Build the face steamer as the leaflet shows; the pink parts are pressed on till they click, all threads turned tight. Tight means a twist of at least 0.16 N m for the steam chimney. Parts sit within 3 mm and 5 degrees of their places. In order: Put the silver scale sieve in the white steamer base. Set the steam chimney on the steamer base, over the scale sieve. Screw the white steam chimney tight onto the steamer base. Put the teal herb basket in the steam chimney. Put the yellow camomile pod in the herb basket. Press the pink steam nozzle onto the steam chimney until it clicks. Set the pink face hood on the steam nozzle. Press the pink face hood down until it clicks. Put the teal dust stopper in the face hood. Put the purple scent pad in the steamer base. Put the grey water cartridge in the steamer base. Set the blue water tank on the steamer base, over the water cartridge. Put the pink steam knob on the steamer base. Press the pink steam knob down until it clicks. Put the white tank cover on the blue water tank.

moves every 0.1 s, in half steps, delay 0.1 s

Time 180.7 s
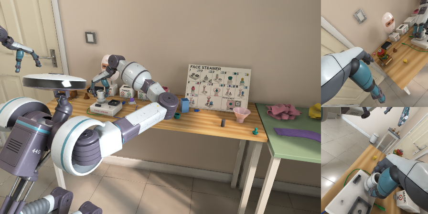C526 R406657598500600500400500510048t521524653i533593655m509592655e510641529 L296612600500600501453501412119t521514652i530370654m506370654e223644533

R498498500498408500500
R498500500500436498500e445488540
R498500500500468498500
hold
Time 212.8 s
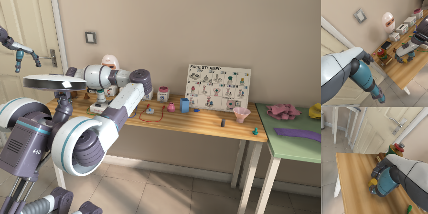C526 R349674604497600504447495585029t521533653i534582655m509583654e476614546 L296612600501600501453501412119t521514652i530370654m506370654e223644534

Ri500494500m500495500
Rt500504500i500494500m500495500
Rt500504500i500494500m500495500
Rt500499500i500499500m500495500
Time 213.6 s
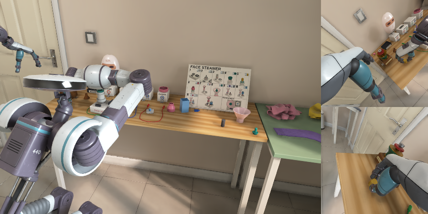C526 R349674604497600504447495585018t521536653i534574655m509576654e476614546 L296612600501600501453501412119t521514652i530370654m506370654e223644534

R500488500t501510498i499494498m500496499
R502472500500498498500e501482494
R510448501500494498500m499495498e508472487
R522430499500490500500i499494498e523470479
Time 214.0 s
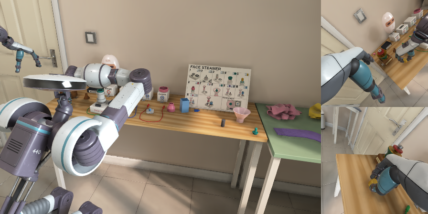C526 R350671604498600504446496584017t521537653i534574655m509576655e476613546 L296612600501600501453501412119t521514652i530370654m506370654e223644534

R542416496498486500500t501510497e541478472
R556406495498482500500t501511497e548480467
R568406495498478500500i499494498e556488464
R576410494500476500500t502513497i499493498m500495498e560498464
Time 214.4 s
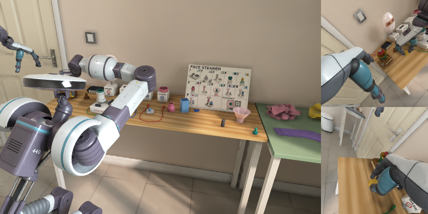C526 R358653603498600503437496578017t521537653i534574655m509575654e483607541 L296612600501600501453501412119t521514652i530370654m506370654e223644534

R584414495500476500500e562506464
R588418492498476500500e556510466
R594428492498476498500e556516466
R598438493498476498500e552516467
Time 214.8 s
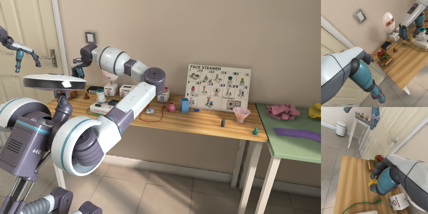C526 R375636602497600503425495566016t521538653i534574655m509575654e495608533 L296612600501600501453501412119t521514652i530370654m506370654e223644534

R598456493498478498500e550524469
R594474494498480500500e548528469
R584496493498484500500e547530472
R574514494498486498500
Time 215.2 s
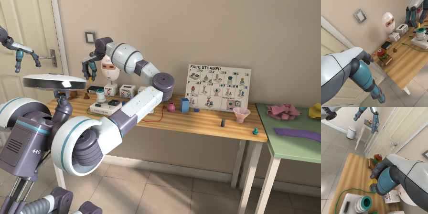C526 R394628600496600502416495554016t521538653i534574655m509575654e505612527 L296613600501600501453501412119t521514652i530370654m506370654e223644534

R558530496498488498500
R540542497498490498500
R522544499
R508536501
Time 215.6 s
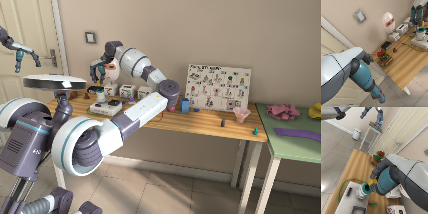C526 R405634599496600501412496548016t521538653i534574655m509575654e512620523 L296612600501600501453501412119t521514652i530370654m506370654e223644534

R500520500
hold
R500500500
hold
hold
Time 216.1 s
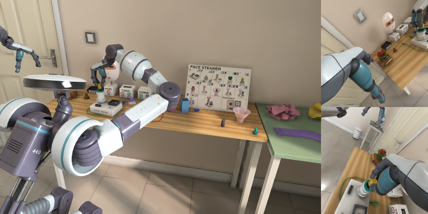C526 R405638599497600501412497548016t521538653i534574655m509575654e514623522 L296612600501600501453501412119t521514652i530370654m506370654e223644534

R500504500
R500506500500498502500
R502510500
R504510499500500502500
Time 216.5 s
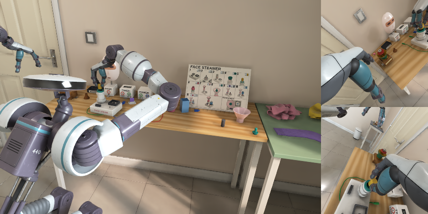C526 R405639599496600501412496547016t521538653i534574655m509575654e514624522 L296612600501600501453501412119t521514652i530370654m506370654e223644534

R504510499e507502493
R502510500e503498496
R500510500
R498512500
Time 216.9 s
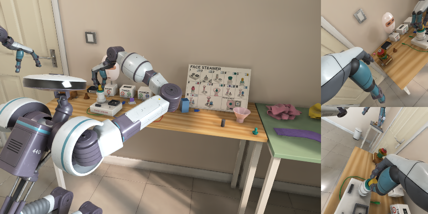C526 R406641599496600501412496547016t521538653i534574655m509575654e515625522 L296612600501600501453501412119t521514652i530370654m506370654e223644534

R500512500
R500512500
R500512500
R500512500
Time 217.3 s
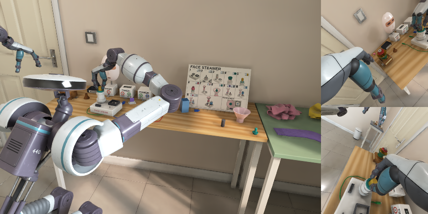C526 R406643599496600501412496547016t521538653i534574655m509575654e515626522 L296612600500600501453501412119t521514652i530370654m506370654e223644534

R500510502
R500510502
R500508500
R500500500
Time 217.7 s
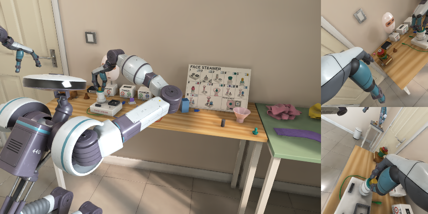C526 R406645600496600501412495547016t521538653i534574655m509575654e515627522 L296612600501600501453501412119t521514652i530370654m506370654e223644534

hold
hold
hold
hold
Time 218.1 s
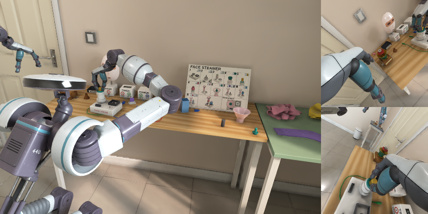C526 R406645600496600501412496547016t521538653i534574655m509575654e515627522 L296612600501600501453501412119t521514652i530370654m506370654e223644534

hold
Rt501509498i499494499m500496499
R500500500500502500500t500503499i500498499m500499499
Rt500499500i500501500m500501500
R502500500500500500500
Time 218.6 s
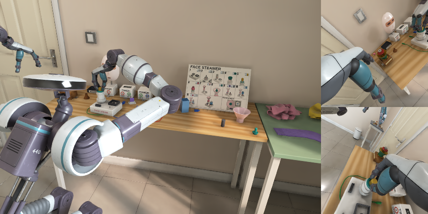C526 R406645600496600501412496547017t521537653i534574655m509576655e515627522 L296612600501600501453501412119t521514652i530370654m506370654e223644534

Ri500501500m500501500
R500498500t500499500i500501500m500501500
R500488500t500497500i500503500m500503500
R500474500t500493500i499509500m500507500
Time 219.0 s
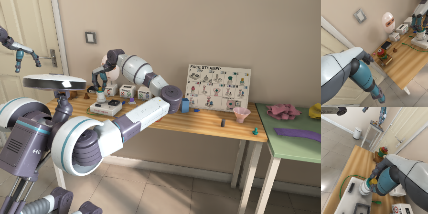C526 R406645600496600501412496547020t521536653i534576655m509577655e515627522 L296612600501600501453501412119t521514652i530370654m506370654e223644534

R504458499500502500500t501492500i499512500m500510500
R510448499500504500500t501491500i500512500m500511500
R526446499500508500500e508470483
R544452498500510500500t500498500e517474474
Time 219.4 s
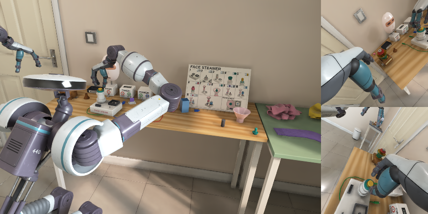C526 R407637599496600501413496549040t521527654i534588655m509588655e515624522 L296612600501600501453501412119t521514652i530370654m506370654e223644534

R568462497500514500500e529484462
R586472497500516500500e538490451
R603482498500518500500e545496442
R611488497500520500500e546500437
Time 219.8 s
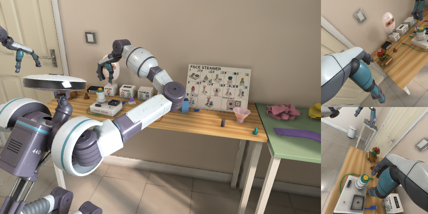C526 R419629599496600502418496556046t522525654i534591655m509591655e520620514 L296613600501600501453501412119t521514652i530370654m506370654e223644534

R615500497500522500500e548512435
R615506497500522500500e546512433
R613510497500522498500
R611512497500524498500
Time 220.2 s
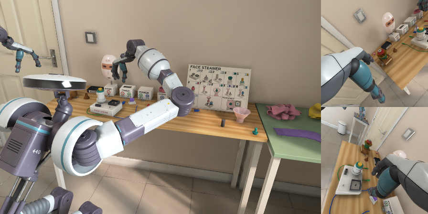C526 R442628599495600502427495568046t522525654i534591655m509591655e529621501 L296613600501600501453501412119t521514652i530370654m506370654e223644534

R611514497500524498500
R613516497500524498500e532512437
R613518497500524498500e528510440
R611520497500526500500e526510440
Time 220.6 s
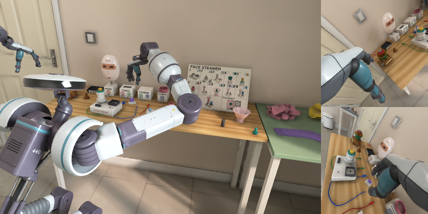C526 R465631598496600503439496579046t522525654i534591655m509591655e536625489 L296612600501600501453501412119t521514652i530370654m506370654e223644534

R611524497500524500500e523516446
R611528499500524498500e521516447
R609530500500524498500e518514451
R607534498500524498500
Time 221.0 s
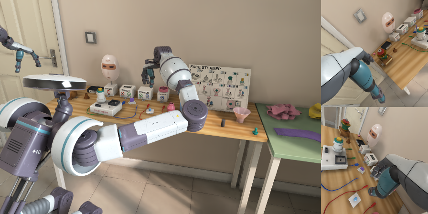C526 R487636597497600503453496588046t522525654i534591655m509591655e541628478 L296612600501600501453501412119t521514652i530370654m506370654e223644534

R607538498500522498500
R603546498500520498500
R591552500500518500500
R577556500500516500500e510518466
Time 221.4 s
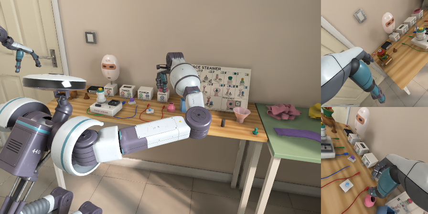C526 R509644597498600503468496595046t522525654i534591655m509591655e544632469 L296612600501600501453501412119t521514652i530370654m506370654e223644534

R555558501500514498500
R539558503500512498500
R519552504
R508540503502504500500
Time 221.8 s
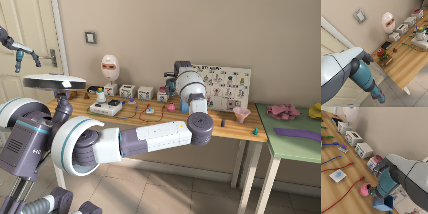C526 R521655597498600503477497597046t522525654i534591655m509591655e546636464 L296612600501600501453501412119t521514652i530370654m506370654e223644534

R500522500
hold
hold
hold
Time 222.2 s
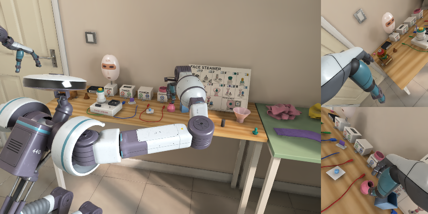C526 R522661597498600504479496598046t522525654i534591655m509591655e546639463 L296612600501600501453501412119t521514652i530370654m506370654e223644534

hold
R500506500
R500510500498500498500
R500520502
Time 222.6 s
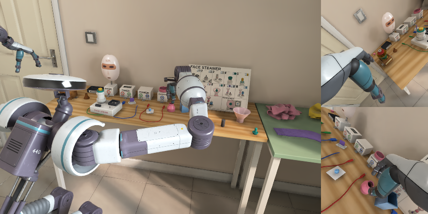C526 R522661597499600504479496598046t522525654i534591655m509591655e546639463 L296612600501600501453501412119t521514652i530370654m506370654e223644534

R501528504
R500534502
R500530500
R500522500
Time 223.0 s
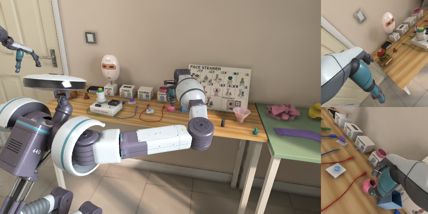C526 R522667598499600503479497598046t522525654i534591655m509591655e546641463 L296612600501600501453501412119t521514652i530370654m506370654e223644534

R500516502
hold
hold
hold
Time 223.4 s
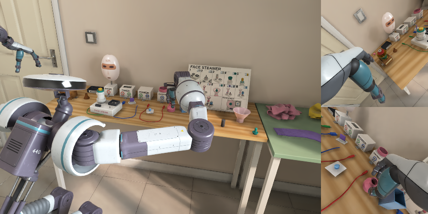C526 R522670598499600503479497598046t522525654i534591655m509591655e547643462 L296612600501600501453501412119t521514652i530370654m506370654e223644534

Rt500504500i500496500m500498500
Rt500507500i500493500m500495500
Ri500493500m500495500
Rt500505500i500492500m500495500
Rt500505500i500492499m500495500
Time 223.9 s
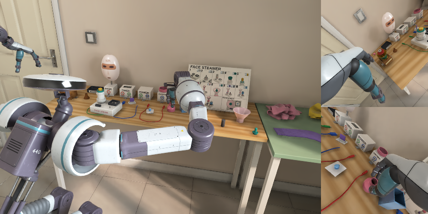C526 R522670598499600503479497598033t522531654i534584655m509586655e547643462 L296612600501600501453501412119t521514652i530370654m506370654e223644534

Rt500505500i500492499m500495500
Rt500500499i499498500m500495500
Rm500495500
Ri499499499m500495500
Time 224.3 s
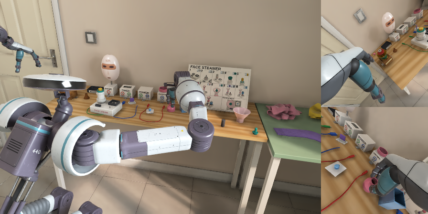C526 R522670598499600503479497598027t521532653i534579655m509580655e547643462 L296612600501600501453501412119t521514652i530370654m506370654e223644534

Rt500502500i500497499m500500499
Rt500509499i500494499m500498499
Rt501516497i499492498m500496498
R500498500t502519495i498490497m500493497
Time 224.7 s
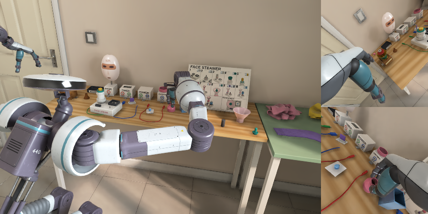C526 R522670598499600503479497598025t521533653i534578655m509579654e547643462 L296612600501600501453501412119t521514652i530370654m506370654e223644534

R500488498e500488498
R498474498t503518495i498489497m499492497
R488456500
R476444501
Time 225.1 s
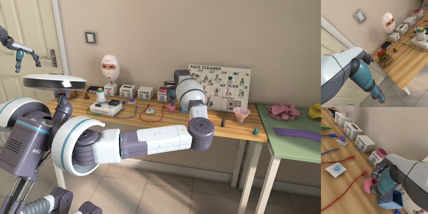C526 R522666598499600503479497598024t521534653i534578655m509578654e547641462 L296612600500600501453501412119t521514652i530370654m506370654e223644534

R456434502500498500500
R437432500500496498500e493464521
R419432501
R409436500500496500500
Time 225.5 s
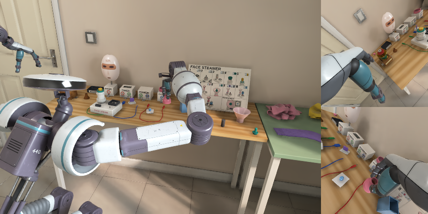C526 R512653598500600503478497597023t521534653i534578655m508578654e545636466 L296612600500600501453501412119t521514652i530370654m506370654e223644534

R405442501500496500500
R403444501500496500500e485464538
R399446501500496500500e483460539
R397448502500494502500e481462541
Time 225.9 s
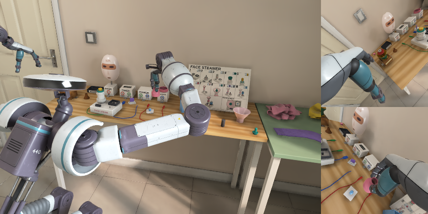C526 R493641598500600503475497597023t521534653i534578655m508578654e543629473 L296612600500600501453501412119t521514652i530370654m506370654e223644534

R397452502500494502500e478464545
R397456502e476466550
R395456502500496500500e472462550
R395462502500494500500e470464550
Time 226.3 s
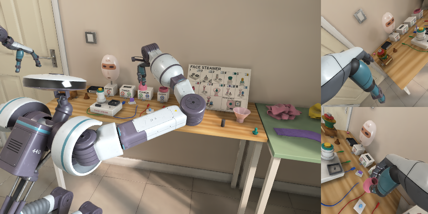C526 R472631599499600503472497596023t521534653i534578655m508578654e539621482 L296612600500600501453501412119t521514652i530370654m506370654e223644534

R393464502500494500500e466460551
R393468502500496502500e464462551
R391472502500496502500
R391472502500494502500
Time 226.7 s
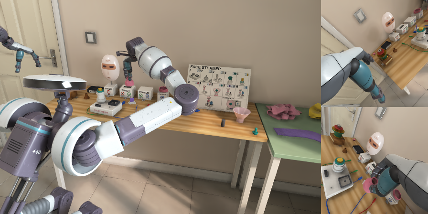C526 R450625599499600503469497595023t521534653i534578655m508578654e532614492 L296613600500600501453501412119t521514652i530370654m506370654e223644534

R389480501500494500500
R389486501e453494571
R389498503500496500500
R391510502
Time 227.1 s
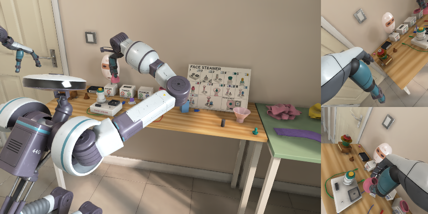C526 R428621599499600503466497594023t521534653i534578655m508578654e523608505 L296612600500600501453501412119t521514652i530370654m506370654e223644534

R404518503500496500500
R419528501
R442540502502498502500
R462546501e490514517
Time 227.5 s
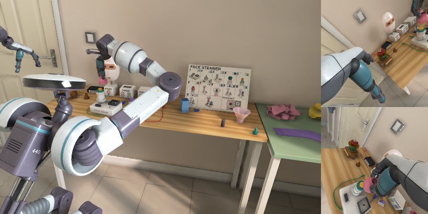C526 R409625600500600503464497593023t521534653i534578655m508578654e514608516 L296612600500600501453501412119t521514652i530370654m506370654e223644534

R482542500500498502500e501514506
R494532501
R500518500
R500508500
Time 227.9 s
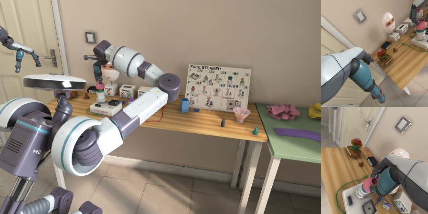C526 R405633600499600503463496593023t521534653i534578655m508578654e513610519 L296612600501600501453501412119t521514652i530370654m506370654e223644534

hold
hold
R502502500
R502504498500500502500
R504508497501500504500
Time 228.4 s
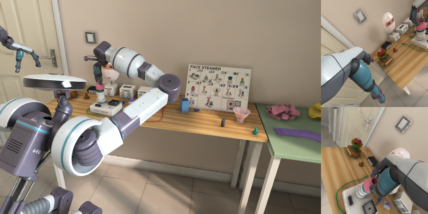C526 R406634600499600504463496593023t521534653i534578655m508578654e513611519 L296612600501600501453501412119t521514652i530370654m506370654e223644534

R504510497501500506500
R502512498
R500512498500500502500
R500512500
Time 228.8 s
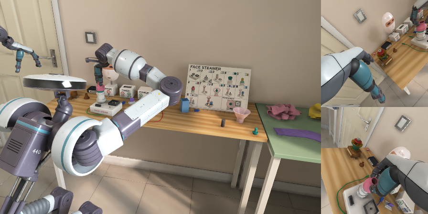C526 R406636599496600504463495593023t521534653i534578655m508578654e515614518 L296612600500600501453501412119t521514652i530370654m506370654e223644534

R500512500
R500512500
R500512500
R500512500
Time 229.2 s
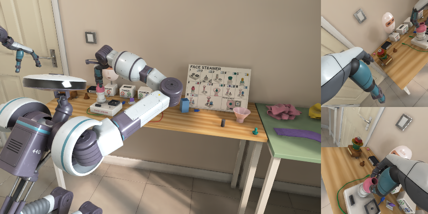C526 R406638599495600504463495593023t521534653i534578655m508578654e515615518 L296612600501600501453501412119t521514652i530370654m506370654e223644534

R500512500
R500512500
R500516500
R500516500
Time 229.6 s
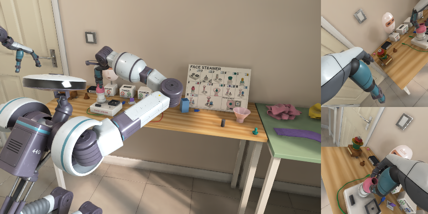C526 R406639599495600505463494593023t521534653i534578655m508578654e516616518 L296612600501600501453501412119t521514652i530370654m506370654e223644534

R500500502500500500500
hold
hold
hold
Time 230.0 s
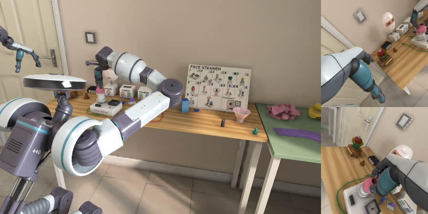C526 R406639600495600505463494593023t521534653i534578655m508578654e516617518 L296612600501600501453501412119t521514652i530370654m506370654e223644534

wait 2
R502500498t502521495i498486496m500491497
R502502498t503532489i497481493m500486494
R500506500t504534488i497480493m500485494
R500510500t504534488i497479493m499484494
R500514500
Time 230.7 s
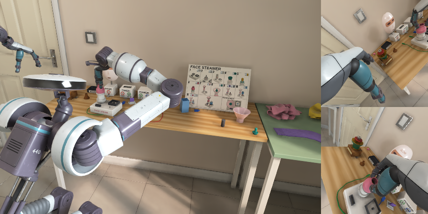C526 R406640599495600505463494593023t521535653i534578655m509578654e516617518 L296612600501600501453501412119t521514652i530370654m506370654e223644534

R500518500
R500522500
R500526500
R500530500t505534488i496481493m500483493
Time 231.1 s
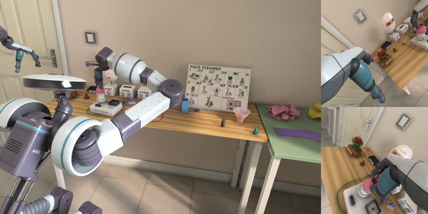C526 R406640599495600506463493593022t520535653i535577655m508578654e516618518 L296612600501600501453501412119t521514652i530370654m506370654e223644534

R502534502
R502538502
R500540500
hold
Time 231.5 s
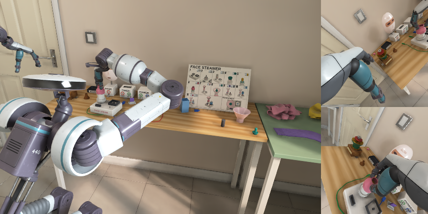C526 R406641599495600506463492593022t520535653i535577655m509578654e517619518 L296612600501600501453501412119t521514652i530370654m506370654e223644534

hold
R500524502
R502516502
R500508502
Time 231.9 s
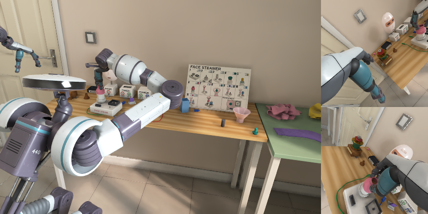C526 R406641599495600507463492593022t520535653i535577655m509578654e517619518 L296612600501600501453501412119t521514652i530370654m506370654e223644534

R500502502
R500496502
R500494502e498488498
R500494500498500500500e500492498
